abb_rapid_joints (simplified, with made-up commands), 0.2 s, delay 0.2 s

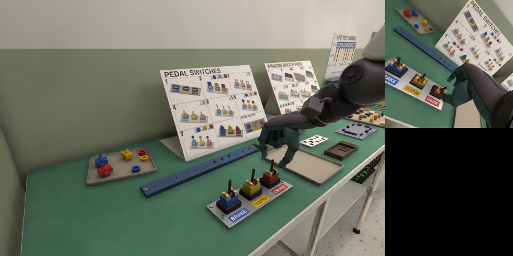R joints 90 47 33 130 -21 -22 -29, 335 -281 84, 8 -3 -100, 92 -38 9, 20, tips 15 22 124, 15 72 125, 6 44 73, -10 41 65, -22 39 59. Torso joints 764. Base. Camera 265 191 330, 50 -78 -36, -84 -54 0
MoveAbsJ [89.5,46.7,32.7,129.9,-20.5,-22.1,-28.7], v10, fine, tool0;
g_MoveTo 20.5;
Set_thumb [14.5,22.3,124.5];
Set_index [14.7,71.6,125.1];
Set_middle [6.5,44.0,73.1];
Set_ring [-9.8,40.9,65.3];
Set_little [-21.6,39.2,59.1];
Set_torso [764.1];
Set_base [0.0,0.0,0.0];

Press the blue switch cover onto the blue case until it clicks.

MoveAbsJ [74.9,40.0,30.5,128.1,-7.3,-19.8,-26.2], v300, fine, tool0;
g_MoveTo 20.7;
Set_thumb [14.6,22.4,124.5];
Set_index [14.6,71.2,125.1];
Set_middle [6.4,44.1,73.4];
Set_ring [-9.8,40.4,65.5];
Set_little [-21.0,39.1,58.4];
